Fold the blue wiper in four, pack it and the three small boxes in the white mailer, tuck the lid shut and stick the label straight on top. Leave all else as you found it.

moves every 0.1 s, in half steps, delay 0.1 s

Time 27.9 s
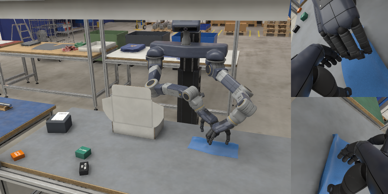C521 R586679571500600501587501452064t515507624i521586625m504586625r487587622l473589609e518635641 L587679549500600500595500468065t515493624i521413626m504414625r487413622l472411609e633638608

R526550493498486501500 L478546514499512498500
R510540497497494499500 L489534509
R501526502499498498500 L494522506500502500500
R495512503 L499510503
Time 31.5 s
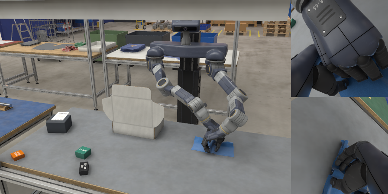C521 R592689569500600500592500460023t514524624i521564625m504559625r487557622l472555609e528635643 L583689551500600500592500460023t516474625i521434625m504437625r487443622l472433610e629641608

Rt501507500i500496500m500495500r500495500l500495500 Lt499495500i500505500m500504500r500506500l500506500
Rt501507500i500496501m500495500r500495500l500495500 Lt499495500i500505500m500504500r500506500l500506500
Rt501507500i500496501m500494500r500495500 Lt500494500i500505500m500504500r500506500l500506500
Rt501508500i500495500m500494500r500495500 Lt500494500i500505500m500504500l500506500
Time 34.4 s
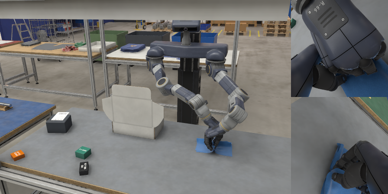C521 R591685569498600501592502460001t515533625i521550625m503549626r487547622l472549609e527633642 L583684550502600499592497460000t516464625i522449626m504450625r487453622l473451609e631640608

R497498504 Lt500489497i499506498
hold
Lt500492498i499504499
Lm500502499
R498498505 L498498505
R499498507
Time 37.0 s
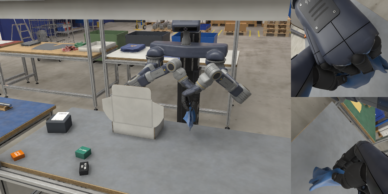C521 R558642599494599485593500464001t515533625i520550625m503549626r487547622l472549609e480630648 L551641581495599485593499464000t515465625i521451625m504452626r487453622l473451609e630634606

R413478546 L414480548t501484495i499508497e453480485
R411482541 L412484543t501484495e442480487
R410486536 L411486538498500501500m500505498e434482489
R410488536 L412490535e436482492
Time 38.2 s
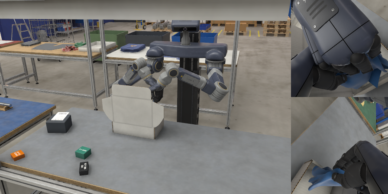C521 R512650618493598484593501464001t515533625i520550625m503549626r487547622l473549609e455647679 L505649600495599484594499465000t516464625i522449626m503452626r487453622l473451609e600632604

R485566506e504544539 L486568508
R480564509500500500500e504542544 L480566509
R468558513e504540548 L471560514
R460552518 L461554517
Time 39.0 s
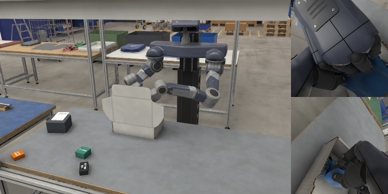C521 R496674624494598483594500465001t515533625i520550625m503549626r487547622l473549609e457664701 L489674606495599484594499465000t516464625i522449626m503452626r487453622l473451609e589641609

R450542521 L452544520
R450542521 L452544520
R455540518 L458540519
R467530514 L467532514
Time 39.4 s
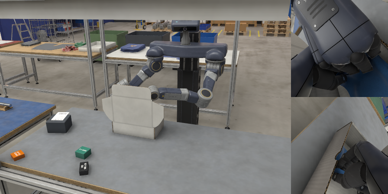C521 R485684628494598483594500465001t515534625i520550625m503549626r487547622l473549609e460669709 L478684610495599484594499465000t516464625i522449626m503452626r487453622l473451609e580643614

R480518509 L482520508
R493508504 L495508503
R500500500
hold
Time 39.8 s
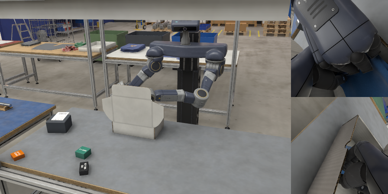C521 R482687629493598484594500465001t515533625i520550625m503549626r487547622l473549609e461670711 L475686611495599484594499465000t516464625i522449626m503452626r487453622l473451609e578644616

L503500501
hold
Rt501512496i500496498m501497498r500502500l499502501 Lt500487496i499506498m501501499r500498500l499498501
R503494501t500502498i501507501m501508500r500508500l498510502 L503496501t500499498i499495500m500490500r500492500l497488502
R503492501t500490500i501519501m501520500r500523500l498522501 L503494501t499512499i499483501m500476502r500477501l497479501
R503492501t500485500i500521500m501521499r499525500l500523500 L503492501t499517500i499482500m500474502r499476500l501476499
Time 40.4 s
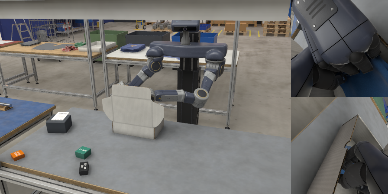C521 R482686629493598484593501464010t515533624i521558626m504558626r487557622l471559611e461670711 L475686611495599484594499465008t515466624i521444627m503441627r487443622l470439611e578644616

R503492501t500485500i500517499r500517500l501517498 L504492503t500518500i500481498m501484498r500483499l503489499
R503490501t500493500m500508499r500508500l502509498 L502490503t500513500m501495498r501492499l502493499
R503488501i500503500l502507498 L501488502m500500498l501497500
R503484501l501506498 L501484502
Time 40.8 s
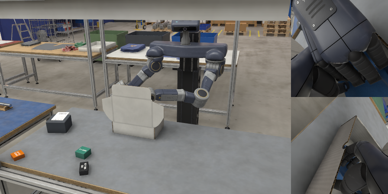C521 R482685629493598484593500464040t515519624i521574625m504573625r487574622l473576609e460669710 L475684611495599484593499465043t515484624i521426625m504426625r487426622l472425609e578643615

R503474501 L501474502
R503458501e477474488 L503458501t501499499
R501436502 L505436502t501498499e500466488
R497414504502502499500 L509414500500496500500t501497500e498454485
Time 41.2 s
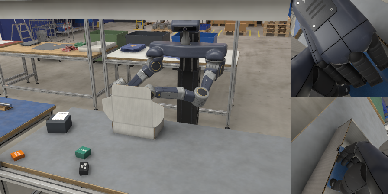C521 R482678629493598484593500464040t515519625i521574625m504575625r487575622l474581607e456664708 L475677611495599484593499465045t515485624i521426625m504426625r488425622l473423609e577638614

R484412509503512498500l499500501 L527412499503488501500t501497500e514462481
R466430517505524497500l499499501 L554432498507478501500
R453452522508532493500l499496502 L571454495509470500500t500498500
R446468523510534492500l499497501e485482527 L576468497509466500500
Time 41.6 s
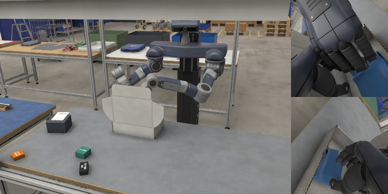C521 R477661632493599487589500454040t515519625i521574625m504575625r487575622l473581608e450656708 L483661611496599487597501476042t516482624i521425625m504426625r488425622l473423609e585634609

R444474522508536493500l499496501e481470540 L579474497509466500500
R447478525508536493500e482470542 L578476493509466500500
R447478525508534493500l500499500e489480534 L577478494511466499500
R447478525508534493500e491484525 L578478496511466499500
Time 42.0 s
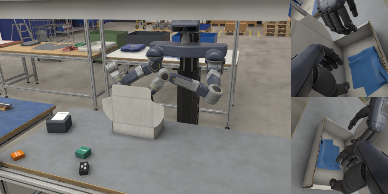C521 R465656637496600494573499432040t515519625i521574625m504575625r487575622l473577609e447651716 L500655610499600493600501502041t516481624i521425625m504426625r488425622l473423609e599635605

R453480522508530493500 L571480495509470500500
R464484518507524496500 L557484496506476499500
R477488513503516498500 L536490498506484499500
L516494500
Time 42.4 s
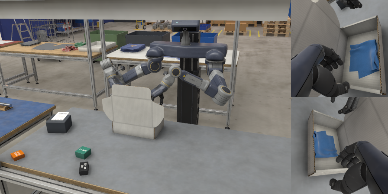C521 R455652642500600500558500418040t515519625i521574625m504575625r487575622l472577609e446649720 L513652609500600499597501523041t516481624i521425625m504426625r488425622l473423609e608636604

hold
hold
hold
hold
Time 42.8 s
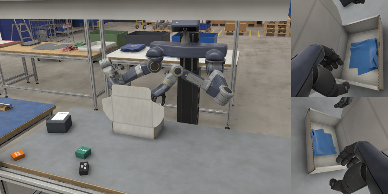C521 R454652642500600500557500418040t515519625i521574625m504575625r487575622l472577609e446649720 L514651609500600500597500524041t516481624i521425625m504426625r488425622l473423609e608636604

L503500501
R506498499 L504500500
R507498496 L506500499
hold
L503498501
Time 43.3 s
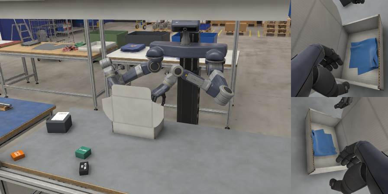C521 R455652641500600500557500418040t515519625i521574625m504575625r487575622l472577609e446649719 L514651608500600500597500524041t516481624i521425625m504426625r488425622l473423609e609636604

hold
hold
L526498501500494500500e522498499
L553498500500490500500e544504501
L578498500500486500500e563514506
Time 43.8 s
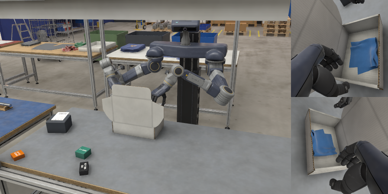C521 R455652641501600500557500418040t515519625i521574625m504575625r487575622l472577609e446649719 L518651608500600500596500527041t516481624i521425625m504426625r488425622l473423609e613636604

L593500498500482500500e575518511
L600500499500480500500e580518517
L601500501500482500500e582520523
L601498501500482500500
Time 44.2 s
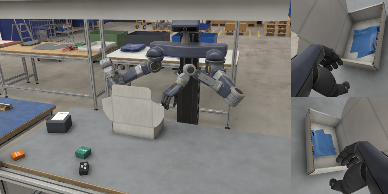C521 R455652641500600500557500418040t515519625i521574625m504575625r487575622l472577609e446649719 L538651608500600500592500540041t516481624i521425625m504426625r488425622l473423609e631641608

L600500499502480499500
L602500498501480497500
L602500498501482497500
L601498501500482500500e575518557
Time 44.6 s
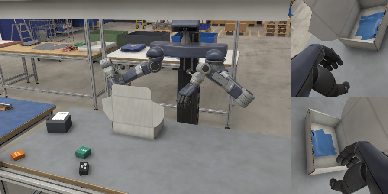C521 R455652641500600500557500418040t515519625i521574625m504575625r487575622l472577609e446649719 L559651608500600500585500553041t516481624i521425625m504426625r488425622l473423609e647646617

L601498501500480500500
L600498499501480497500
L596500499501482497500
L580500499502486499500e555508566
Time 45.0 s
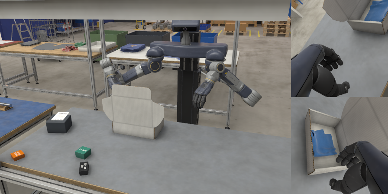C521 R455652641500600500557500418040t515519625i521574625m504575625r487575622l472577609e446649719 L581651607500600500576500565041t516481624i521425625m504426625r488425622l473423609e662651632

L560500501500490500500e550490557
L535500501499494498500e529488532
hold
hold
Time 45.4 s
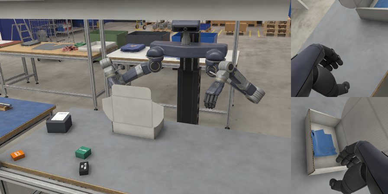C521 R455651641500600500557500418040t515519625i521574625m504575625r487575622l472577609e446649719 L592651607500600500572500570041t516481624i521425625m504426625r488425622l473423609e669650640

hold
hold
L501498502
B500498501
B501491503
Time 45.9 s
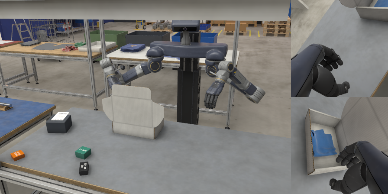C521 R455652641500600500557500418040t515519625i521574625m504575625r487575622l472577609e446649719 L592651607500600500572500569041t516481624i521425625m504426625r488425622l473423609e668650640

B503482506
B505472510
B507464513
B508456516
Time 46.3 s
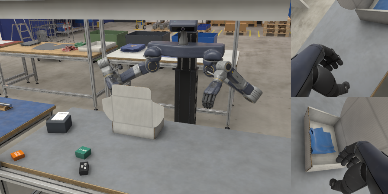C521 R448651640500600500559500419040t515519625i521574625m504575625r487575622l472577609e434649718 L586651609500600500570500571041t516481624i521425625m504426625r488425622l473423609e659650645

B509449518
B511443521
B512439523
B512436524
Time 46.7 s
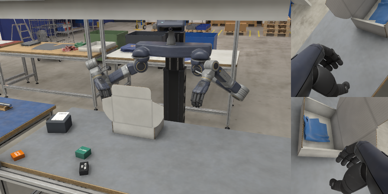C521 R429651637500600500563500423040t515519625i521574625m504575625r487575622l472577609e410649713 L568651615500600500566500575041t516481624i521425625m504426625r488425622l473423609e639650655

B512434524
B513433524
B513434524
B512436523
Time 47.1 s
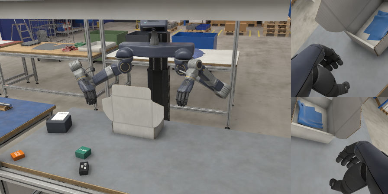C521 R406651632500600500569500428040t515519625i521574625m504575625r487575622l472577609e381649706 L546651620500600500560500580041t516481624i521425625m504426625r488425622l473423609e614650665

B511440522
B510445520
B509451518
B508458515
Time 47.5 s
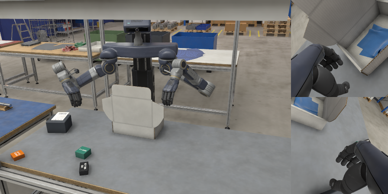C521 R385652626501600500573500432040t515519625i521574625m504575625r487575622l472577609e358649699 L526651622501600500555500584041t516481624i521425625m504426625r488425622l473423609e592650672

B506466512
B504474509
B503484506
B501493503
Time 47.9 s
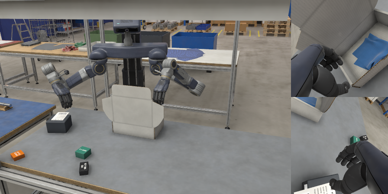C521 R375652622501600500576500435040t515519625i521574625m504575625r487575622l472577609e346649695 L516651623501600500552500585041t516481624i521425625m504426625r488425622l473423609e582650675

hold
hold
hold
hold
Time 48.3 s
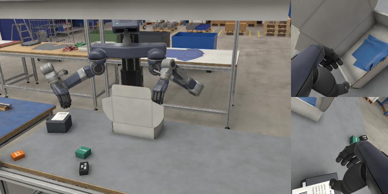C521 R375651622500600500576500435040t515519625i521574625m504575625r487575622l472577609e346649695 L516651624500600500552500586041t516481624i521425625m504426625r488425622l473423609e581650675

R507504487499508498500t500497500i500503500m500503500r500503500l500503500
R517506472498516497500t500488500i500512500m500512500r500511500l500512500
R527510458499526494500t500480500i500520500m500519500r501516500l500515498
R531514448498532492500t500477500i500524500m500523500r501522500l500517495
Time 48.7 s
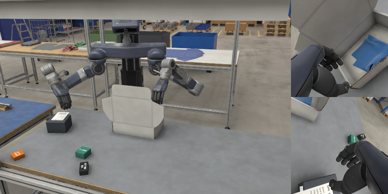C521 R377653617502600499570498429055t515512625i521582626m504582625r487582622l472586610e347650692 L515651624500600500552500586041t516481624i521425625m504426625r488425622l473423609e581650675

R533516445496534493500t500480498i500517499m500520500r500517499l500513495
R533516445496534493500i500509498r500511499l500509496
R533514445496534493500i500503499r500507499l500506497
R533514445496534493500r500505500e512506473
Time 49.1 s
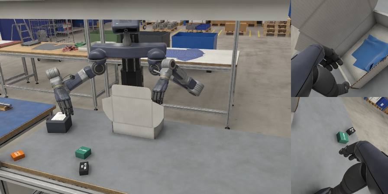C521 R385657603508600496546493412096t515489623i521602626m504606625r488604621l473601604e350653686 L515651624500600500552500586041t516481624i521425625m504426625r488425622l473423609e581650675

R535516444498536492500l499503498e512504473
R535516444498536492500i500502499
R533514445496534493500
R533516445496534493500
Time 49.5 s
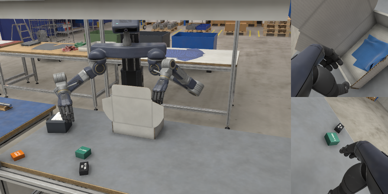C521 R392660591512599493524490403096t515488623i521604625m504606625r488607622l473602604e354654679 L515651624500600500552500586041t516481624i521425625m504426625r488425622l473423609e581650675

R533516445495534491500
R533514445495534491500
R533514445496536493500
R533516445496536493500
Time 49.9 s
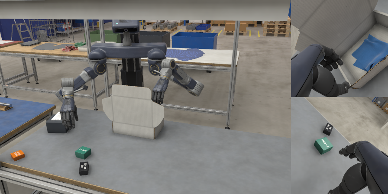C521 R400664577516598486494487401096t515488623i521602625m504606625r488607622l473601604e360655670 L515651624500600500552500586041t516481624i521425625m504426625r488425622l473423609e581650675

R533516445496534493500e533494452
R533516445498534492500e534490451
R533514445498536492500
R532514446496534493500
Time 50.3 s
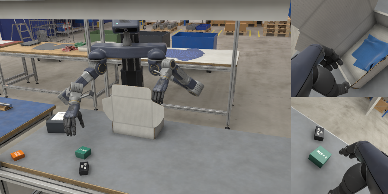C521 R407667566517597481471487405096t515488623i521602625m504606625r488607622l473601604e368654660 L516651624500600500552500586041t516481624i521425625m504426625r488425622l473423609e581650675

R527510455497528495500
R521508468498520497500
R510504485496512497500
R501500497497504499500
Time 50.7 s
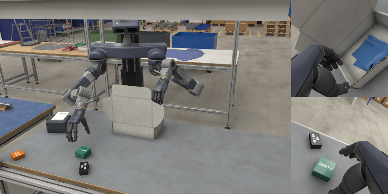C521 R413670556517596477453487413096t515488623i521602625m504606625r488607622l473601604e375653653 L516651624500600500552500586041t516481624i521425625m504426625r488425622l473423609e581650675

hold
hold
hold
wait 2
R497500502
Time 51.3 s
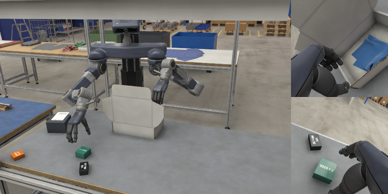C521 R412670556517596476453486413096t515488623i521602625m504606625r488607622l472602604e375653653 L516651624500600500552500586041t516481624i521425625m504426625r488425622l473423609e581650675

hold
hold
R499498503
hold
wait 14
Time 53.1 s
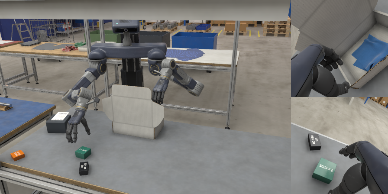C521 R412670556517596476453486413096t515488623i521603625m504606625r488607622l472603603e375653653 L516651624500600500552500586041t516481624i521425625m504426625r488425622l473423609e581650675

hold
hold
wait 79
R503512489t500510502i500495501m500495500r500495500l500496502
R508526473i500495501
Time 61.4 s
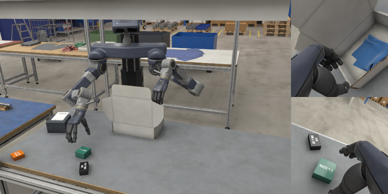C521 R412671555517596476453486413096t515490623i521602625m504605625r488606622l472602604e376653653 L516651624500600500552500586041t516481624i521425625m504426625r488425622l473423609e581650675

R511540462i500497500m500495500r500495500l500495502
R510548460t500504500i500502499m500495500r500495500l500495502
R506552474t500503500i500504498m500495500r500495500l500495502e518504492
R503550489t500503500i500504498m500495500r500495500l499494502e509508500
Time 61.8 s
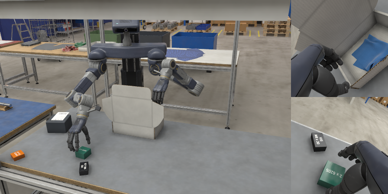C521 R415681547516596476453487413082t515499625i521595627m504598625r488598622l473591609e381654650 L516651623500600500552500586041t516481624i521425625m504426625r488425622l473423609e581650675

R502540499t500504500i500509498m500495500r500495500l499495501
R499528503m500495500r500495500l499497500
R499514503t500503500m500495500r500495500l499501499
Rt500503500m500495500r500495500l499503498
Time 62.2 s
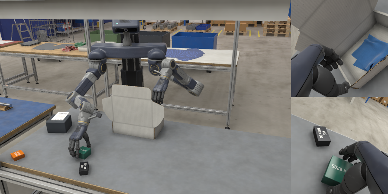C521 R415688547517596476453486413078t515504625i521602626m504591625r488591622l473582611e381656651 L516651624500600500552500586041t516481624i521425625m504426625r488425622l473423609e581650675

Rt500503500m500495500r500495500l499504498
Rt500503500m500495500r500495500l499504498
Rt500503500m500495500r500495500l499508498
Rt500503500m500495500r500495500
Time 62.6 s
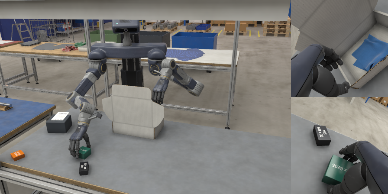C521 R415688547517596476453486413071t515507625i521602625m504584625r488585622l473586610e381656651 L516651624500600500552500586041t516481624i521425625m504426625r488425622l473423609e581650675

Rt500503500m500495500r500495500
Rt500503500m500495500r500495500
Rt500503500m500495500r500495500
Rt500499500m499500500r500506500
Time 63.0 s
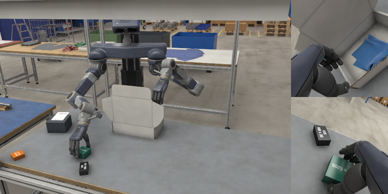C521 R415688547517596476453486413067t515509625i521602625m504580625r488580622l472590609e381656651 L516651624500600500552500586041t516481624i521425625m504426625r488425622l473423609e581650675

Rt500507500i500497501m500499500
R499500503t501516499i500493502m500497499
Rt501520498i500491502m500495499l500499500
Rm500493499r500499500
